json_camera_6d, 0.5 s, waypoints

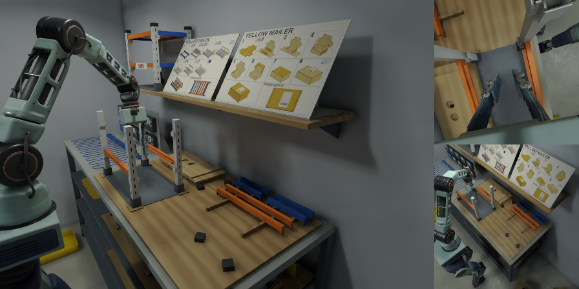R -327 29 1082, 15 98 13, -78 20 -59, 31. Base. Camera 568, 1 -95 -30
{"arm": {"position": [-0.327, 0.029, 1.082], "rotation": [0.606, 0.012, -0.795, -0.781, 0.201, -0.592], "gripper": 0.031}, "base": [0.000, 0.000, 0.000]}

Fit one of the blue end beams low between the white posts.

{"arm": {"position": [-0.157, 0.082, 1.011], "rotation": [0.595, 0.154, -0.789, -0.752, 0.453, -0.479], "gripper": 0.031}, "base": [0.000, 0.000, 0.000]}
